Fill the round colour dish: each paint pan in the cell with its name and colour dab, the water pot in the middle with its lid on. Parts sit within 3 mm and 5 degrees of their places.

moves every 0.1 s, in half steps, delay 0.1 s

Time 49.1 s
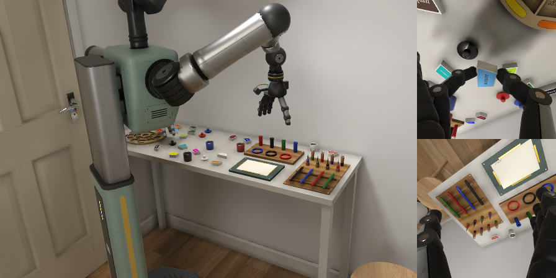C522 R554632621500600500452500588126t500425645i523574647m500574647r477574647e541533552 L431683738520598493517504598025t500522645i523410639m500480647r477410639e351580719

L381498536501560501500i500502501r500504502
L380498534501560501500
L381500536501560501500
L384504536501560501500i500502501r500503501e493486493
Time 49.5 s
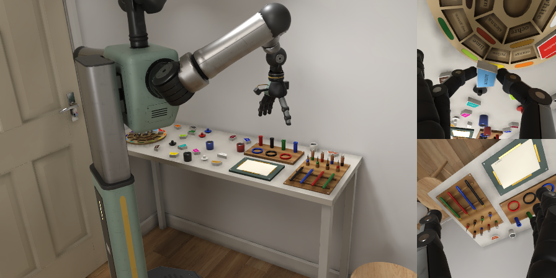C522 R554632621500600500452500588126t500425645i523574647m500574647r477574647e541533552 L405683745515598485558504582025t500522645i523413641m500480647r477415641e345576713

L389514533501560501500e500488503
L398522531501556501500e509492510
L425520522501544501500i500503501r500501501
L454514512501530501500
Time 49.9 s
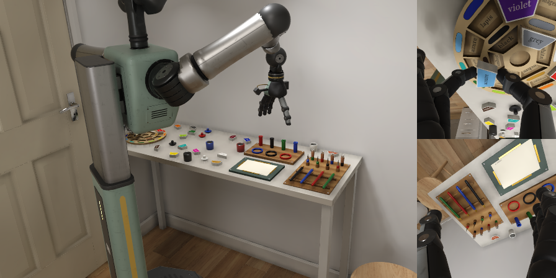C522 R554632621500600500452500588126t500425645i523574647m500574647r477574647e541533552 L382687753507598480586504551025t500522645i523414641m500480647r477417642e346574714

L477506505501516501500
Li500501501
L500498497
hold
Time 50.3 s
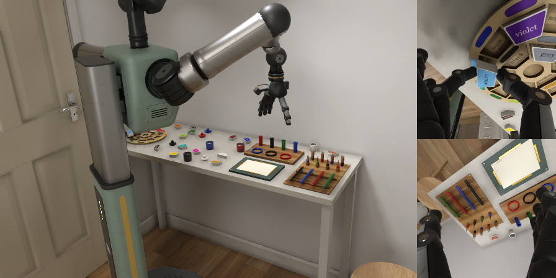C522 R554632621500600500452500588126t500425645i523574647m500574647r477574647e541533552 L377688754505598480591504542025t500522645i523417643m500480647r477418643e347574714

L500500497499500501500
L502508496490500509500
L505518493481500518500
L506516495485500513500
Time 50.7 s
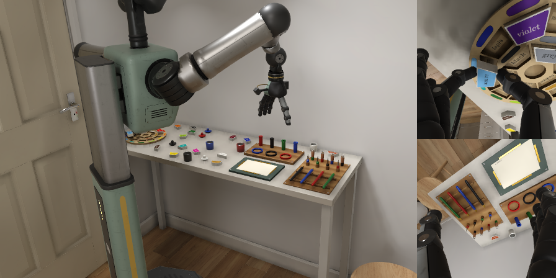C522 R554632621500600500452500588126t500425645i523574647m500574647r477574647e541533552 L377690753500597475590511542025t500522645i523417643m500480647r477418643e353575720

L502508496
L496504496
L496506496
L500504497502500496500
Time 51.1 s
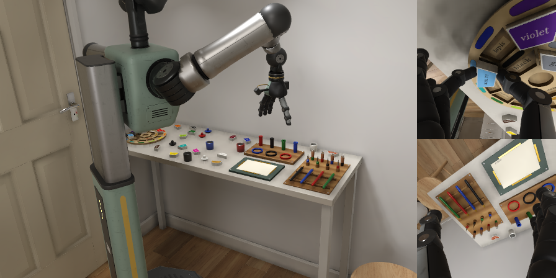C522 R554632621500600500452500588126t500425645i523574647m500574647r477574647e541533551 L378692753496595470590516541025t500522644i523417643m500480647r477418643e355576722

L500504497502500493500
L497504497505500487500
L496504496506500486500
L496502496505500490500
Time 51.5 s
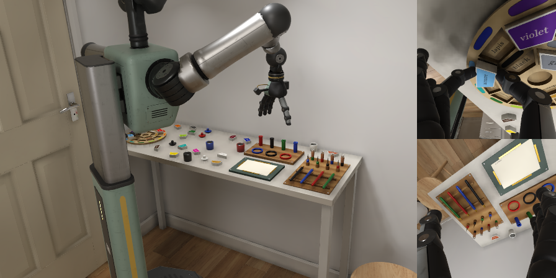C522 R554633621500600500452500588126t500425645i523574647m500574647r477574647e541533552 L378693753503596473590509542024t500521644i523417643m500479647r477418643e352575719

L497502497
hold
hold
L500500497
